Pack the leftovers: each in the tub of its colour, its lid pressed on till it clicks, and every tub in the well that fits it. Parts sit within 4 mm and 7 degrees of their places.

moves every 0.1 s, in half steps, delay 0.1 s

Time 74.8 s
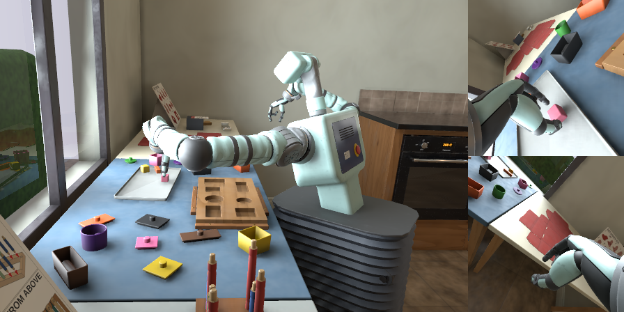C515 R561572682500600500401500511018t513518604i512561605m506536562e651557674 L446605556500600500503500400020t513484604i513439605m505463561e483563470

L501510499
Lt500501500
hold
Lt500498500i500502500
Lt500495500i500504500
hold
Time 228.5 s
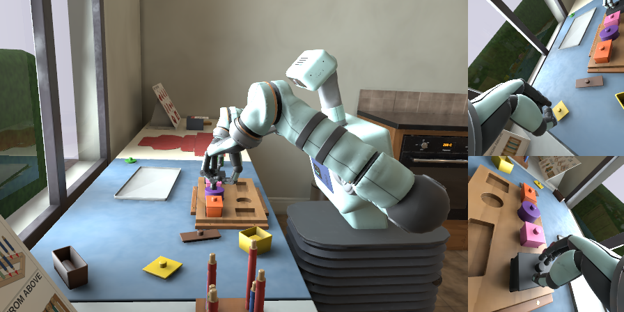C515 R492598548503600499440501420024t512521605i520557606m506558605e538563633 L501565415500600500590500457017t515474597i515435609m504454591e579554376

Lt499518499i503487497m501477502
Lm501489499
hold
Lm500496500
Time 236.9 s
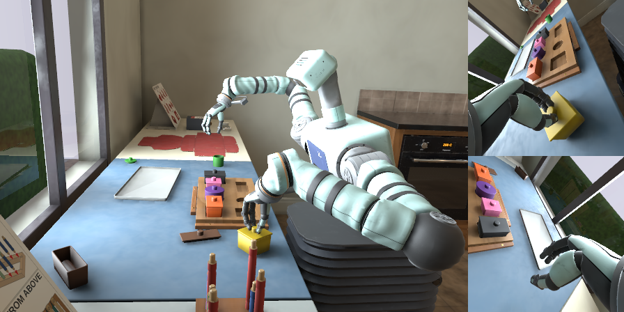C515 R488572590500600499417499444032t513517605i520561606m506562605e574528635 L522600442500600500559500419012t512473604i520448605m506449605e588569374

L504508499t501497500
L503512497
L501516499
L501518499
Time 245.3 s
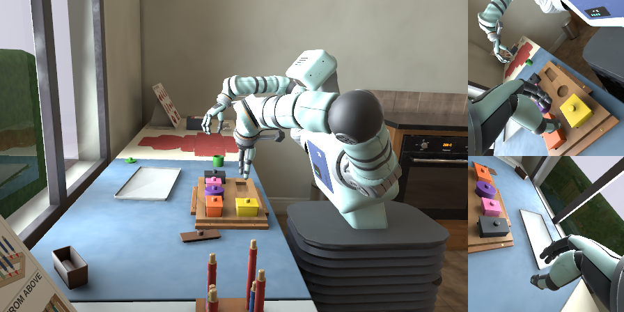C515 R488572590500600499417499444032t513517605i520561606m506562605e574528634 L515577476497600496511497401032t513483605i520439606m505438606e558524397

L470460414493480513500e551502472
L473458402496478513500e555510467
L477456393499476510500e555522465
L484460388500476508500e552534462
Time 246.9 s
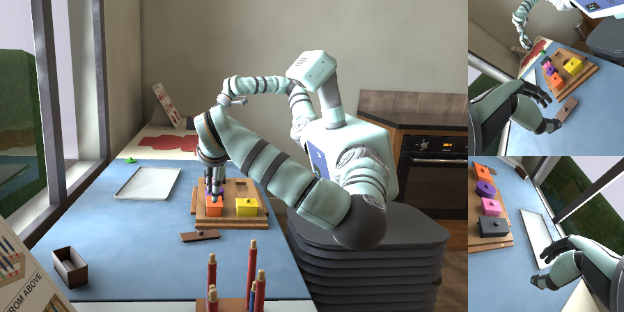C515 R488572590500600500417500444032t513517605i520561606m506562605e574528634 L495575433499600509514509401032t513483605i520439606m505438606e559564380

L483504548490526499500e436500533
L487500541490522501500e448492530
L492498534493516501500e460494525
L494498523494510500500
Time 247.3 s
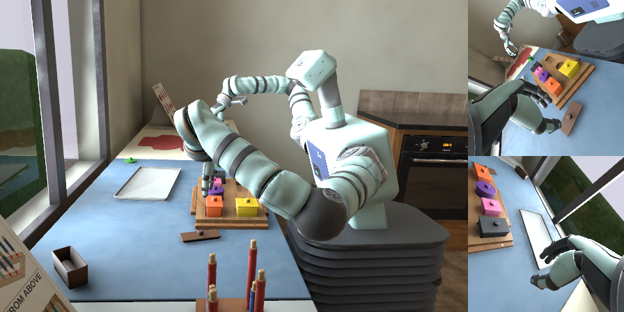C515 R488572590500600500417500444032t513517605i520561606m506562605e574528634 L491577443500600502495502400032t513483605i520439606m505438606e545565386

L497498511496506501500
hold
hold
L503500500
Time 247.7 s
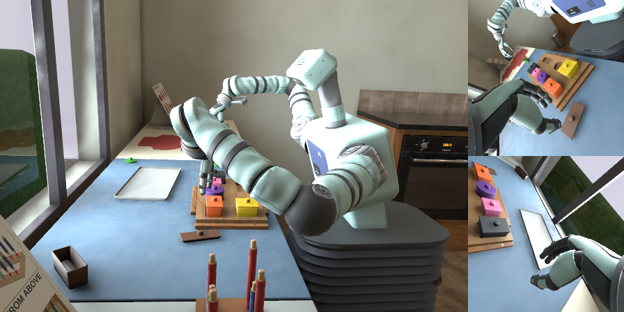C515 R488572590500600499417500444032t513517605i520561606m506562605e574527634 L490577446500600500491500400032t513483605i520439606m505438606e541564389

L500512508501508501500
L496528518503516500500
L494548525501520499500
L494564525500522500500
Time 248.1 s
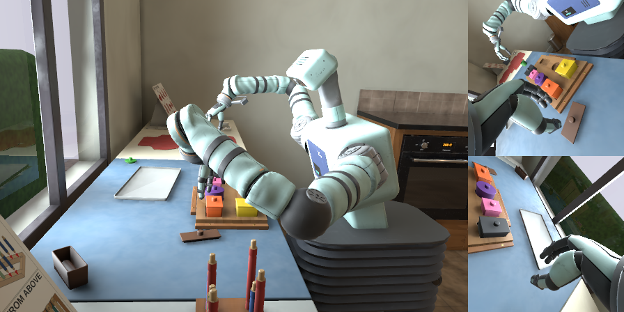C515 R488572590500600499417499444032t513517605i520561606m506562605e574527634 L489582449500600501483501401032t513483605i520439606m505438606e539567390

L494568520500518500500
L499564513500512500500
L501550507
L503534503500502503500
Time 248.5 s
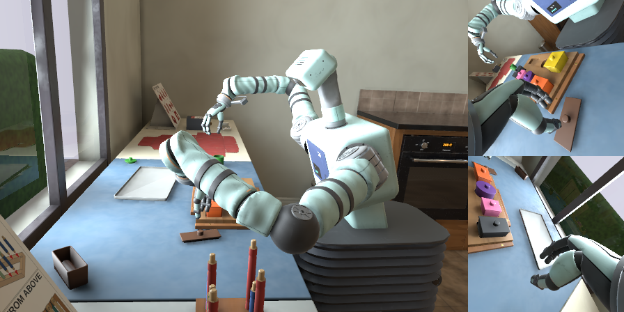C515 R488572590500600499417500444032t513517605i520561606m506562605e574527634 L488597453501600501471501404032t513483605i520439606m505438606e536576394

L503518500
hold
L500496500500500500500
hold
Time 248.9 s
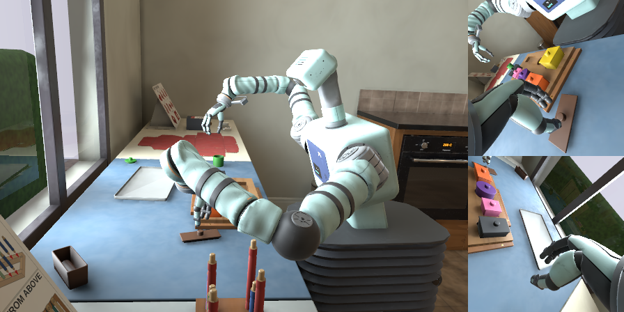C515 R488572590500600499417499444032t513517605i520561606m506562605e574527634 L488601453500600501471501404032t513483605i520439606m505438606e537579394

L503498500t500496500i500504500m500504500
L501510499t500495499i500504499m500502499
L501522499499500499500t501490498i500506498m500505498
L501524499t500498500i500501500m500502500
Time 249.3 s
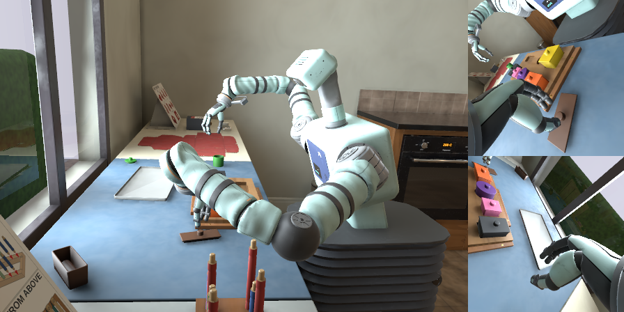C515 R488572590500600499417499444032t513517605i520561606m506562605e574527634 L488603453500600500471500404026t513480604i520442605m505441605e537580395

L501522499
L503522500
L503518500
L503508500t500501500
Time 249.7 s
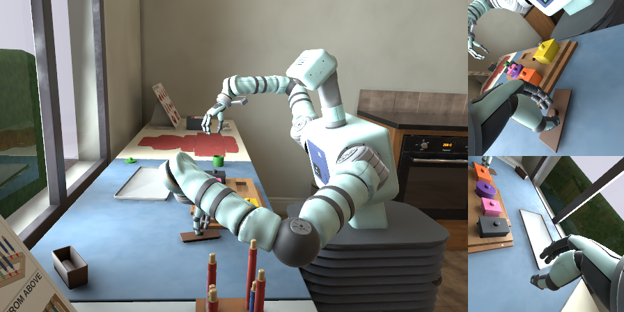C515 R488572590500600499417499444032t513517605i520561606m506562605e574527634 L488608453501600500471500404023t513478604i520442606m505442605e538583395

hold
hold
L501498499t500497500i500504500m500503500
Lt500495500i500507500m500505500
Lm500505500
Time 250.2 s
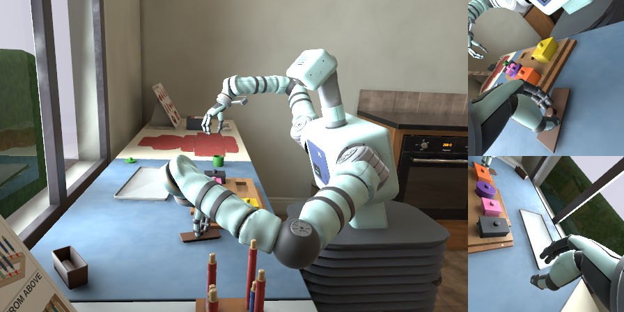C515 R488572590500600499417499444032t513517605i520561606m506562605e574527634 L488609453501600500471500404021t513478604i520444606m505444606e538584395

Lt500496500m500504500
Lt500493498i499505498m500503498
Lt501486495i499507497m500506497
Lt501485495i499509497m500508497
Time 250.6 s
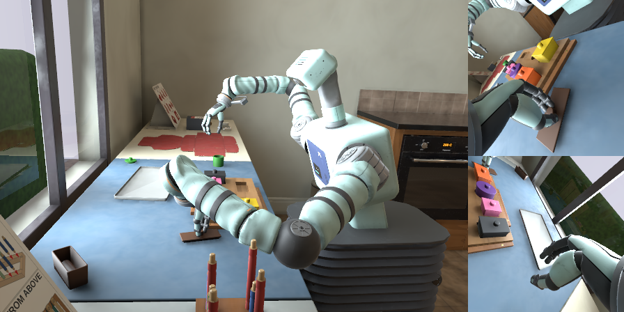C515 R488572590500600499417500444032t513517605i520561606m506562605e574527634 L488609453501600500471500404009t513472604i520451605m505449604e538584395

L503496500t501489496i499507498m500506498
Lt501490497
Lt501492498i499504499m499504499
Lt501493498m499503499
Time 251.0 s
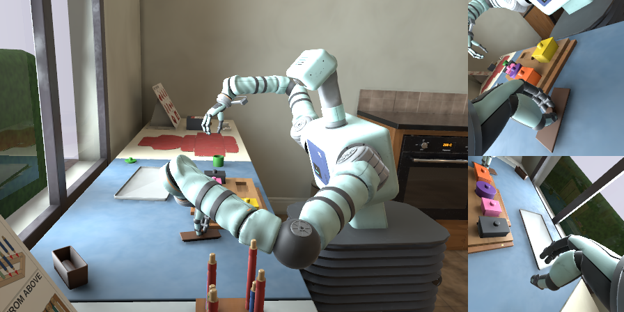C515 R488572590500600499417499444032t513517605i520561606m506562605e574527634 L488609453501600500471500404008t513471604i520452605m506450605e538584395

Lt500495499i499503499
Lt500497499i499502499m500502499
Lt500498500i500501500m501501500
Lt500499500
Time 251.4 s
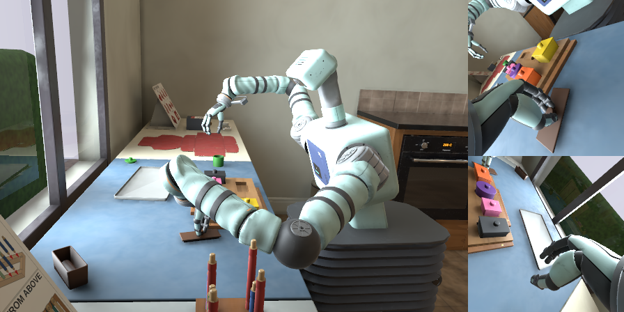C515 R488572590500600499417499444032t513517605i520561606m506562605e574527634 L488609453501600500471500404009t513472604i520451605m505450605e538584395

Lt500499500i500501500
Lt500499500m500500499
Li500500499
Lt500499500
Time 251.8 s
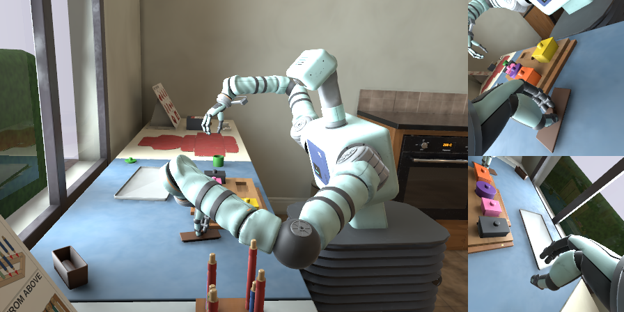C515 R488572590500600499417499444032t513517605i520561606m506562605e574527634 L488609453501600500471500404011t513473605i520451605m506449605e538584395

L499488499499498501500
L496472496499494501500m500501500
L484466487500484500500
L469472477500472500500t501498499
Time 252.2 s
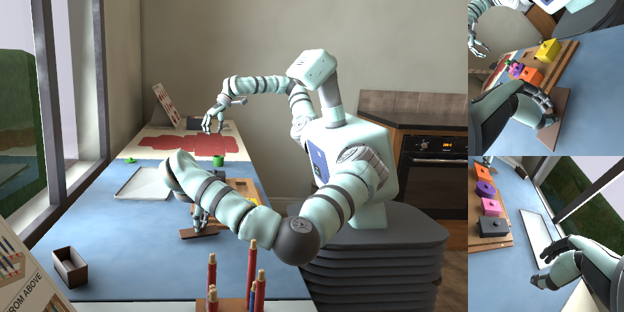C515 R488572590500600499417499444032t513517605i520561606m506562605e574527634 L487606452500600499474499403011t513473605i520450605m506449605e538582395

L453480465501458501500
L443484455501446501500
L436486451500438500500
L431484448500436500500t500499500
